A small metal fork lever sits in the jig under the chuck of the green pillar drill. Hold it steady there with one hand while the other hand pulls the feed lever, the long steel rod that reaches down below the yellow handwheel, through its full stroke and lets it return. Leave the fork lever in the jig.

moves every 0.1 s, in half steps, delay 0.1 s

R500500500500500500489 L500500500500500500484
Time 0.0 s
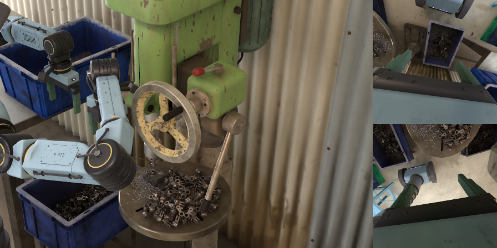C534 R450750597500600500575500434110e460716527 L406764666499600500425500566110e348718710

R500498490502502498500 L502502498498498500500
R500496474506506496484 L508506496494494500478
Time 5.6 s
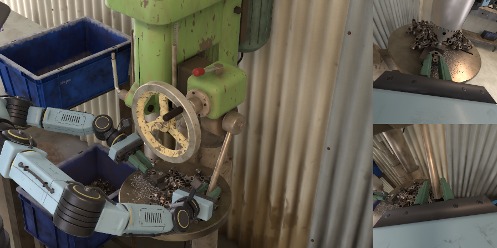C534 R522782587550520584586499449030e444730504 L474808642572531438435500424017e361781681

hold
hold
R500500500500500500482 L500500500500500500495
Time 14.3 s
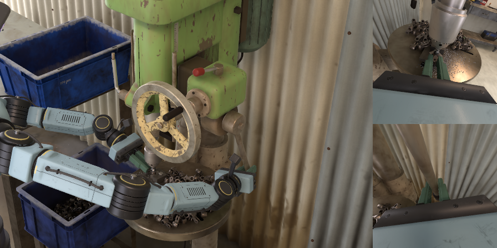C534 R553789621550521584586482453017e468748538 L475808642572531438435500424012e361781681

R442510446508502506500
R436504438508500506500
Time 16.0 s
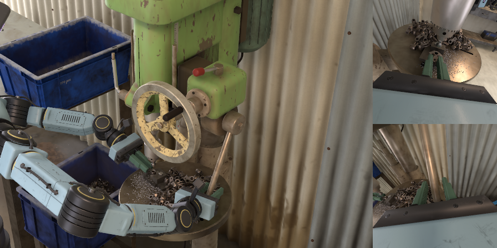C534 R524783590550520584586498449036e446732506 L475808642572531438435500424012e361781681

hold
hold
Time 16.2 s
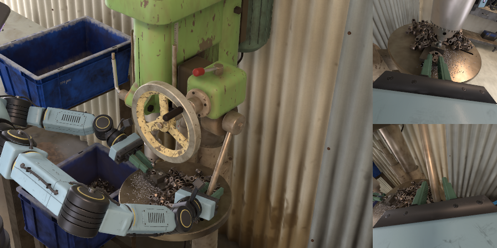C534 R524783590550520584586498449044e446732506 L475808642572531438435500424023e362781681

hold
R496500494500500500510 L496498504500500500510
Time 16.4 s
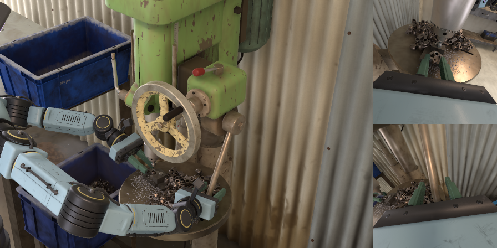C534 R524783590550520584586498449050e446732506 L475808642572531438435500424026e362781681

R490500482 L488494508
R478498464500500500516 L478488518500500500510
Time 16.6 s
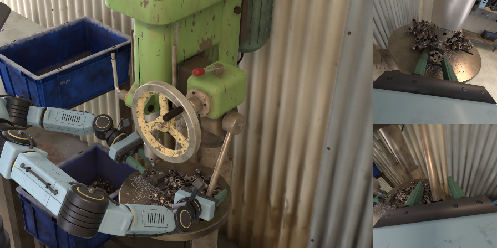C534 R524783589550520584586498449060e446732506 L474808643572531438435500424036e361781682

R466496446 L464480530
R458494430500500500517 L452472540500500500520
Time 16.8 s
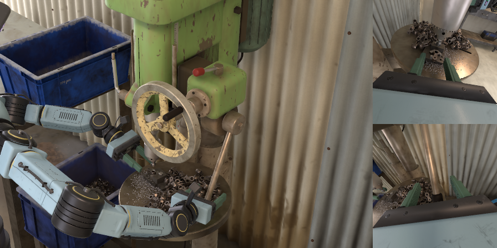C534 R521783584550520584586498449076e444730504 L471806645572531438435500424046e359781685

R452494422 L446466548e446488568
R452496422 L448468548500500498527e448486562
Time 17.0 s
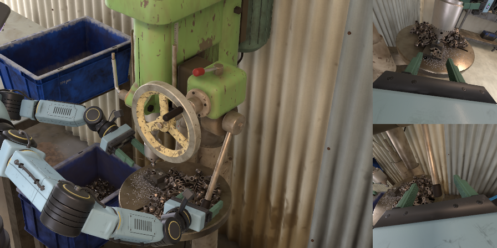C534 R516782575551519584586498449090e439727501 L465803650572531439435500424066e354781692

R456496428 L452470540
R466496442 L462476530498502500510
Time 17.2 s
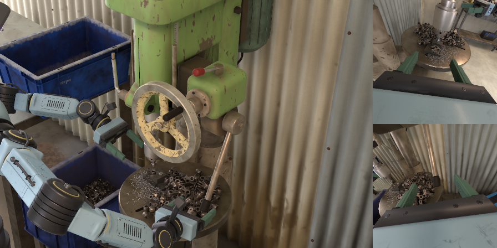C534 R511782567551519584586498449090e433723498 L460800655573531439436501423086e348779699

R476498460 L476482522
R486500478 L488490512500500500500
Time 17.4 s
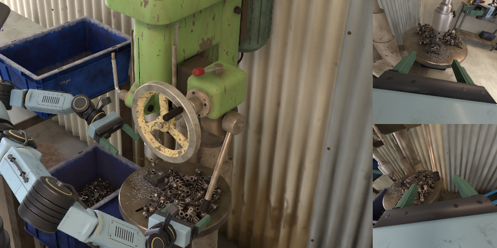C534 R508781562551519584586498449090e429720497 L456797657573531438435500424090e343778703

L496496504
hold
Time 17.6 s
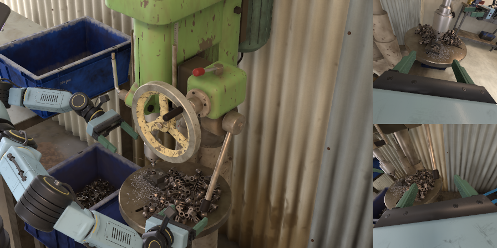C534 R506781559551519584586498449090e428718496 L455796659573531438435500424090e342777704

L500500500
hold
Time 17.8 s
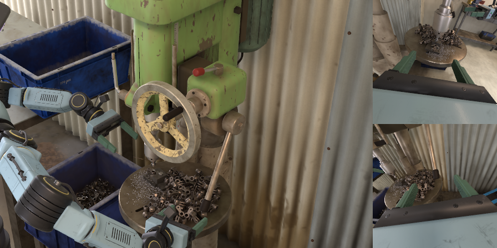C534 R506781559551519584586498449090e428718496 L455796659573531439435500424090e342777705

hold
hold
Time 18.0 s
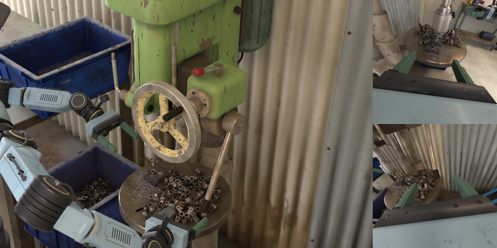C534 R506781559551519584586498449090e428718496 L455796659573531439435500424090e342777705

hold
hold
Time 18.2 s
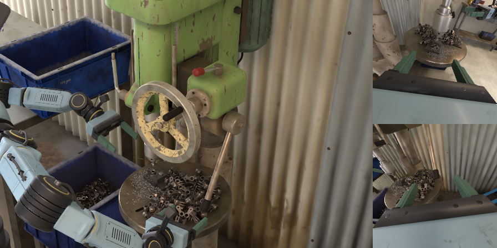C534 R506781559551519584586498449090e428718496 L455796659573531438435500424090e342777705

hold
hold
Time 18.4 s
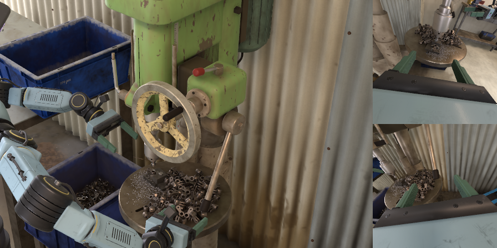C534 R506781559551519584586498449090e428718496 L455796659573531438435500424090e342777705

done
